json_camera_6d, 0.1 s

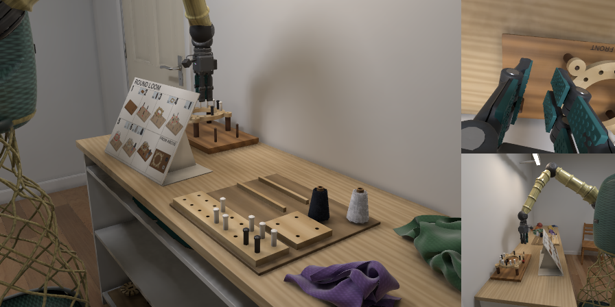R -98 -213 1604, 1 94 33, -39 -30 87, 26. Base. Camera 521, -1 -95 -33
{"arm": {"position": [-0.098, -0.213, 1.604], "rotation": [-0.923, 0.136, -0.361, -0.385, -0.303, 0.871], "gripper": 0.026}, "base": [0.000, 0.000, 0.000]}

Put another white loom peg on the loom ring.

{"arm": {"position": [-0.078, -0.198, 1.556], "rotation": [-0.936, 0.126, -0.329, -0.352, -0.308, 0.884], "gripper": 0.026}, "base": [0.000, 0.000, 0.000]}
